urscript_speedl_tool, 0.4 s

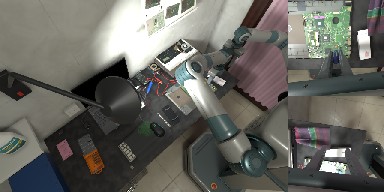R 544 984 785, 0 100 0, 64 0 -77, 60. L 414 1016 648, 0 100 0, 70 1 72, 19. Base. Camera 1131, -5 88 47, 100 5 0

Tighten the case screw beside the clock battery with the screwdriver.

speedl(in_tool([0.000, 0.000, 0.000, 0.00, 0.00, 0.00]), a=5) # right
rq_move(135) # right
speedl(in_tool([-0.001, 0.005, 0.000, 0.00, 0.02, 2.13]), a=5) # left
rq_move(255) # left
set_base([0.000, 0.000, 0.000])
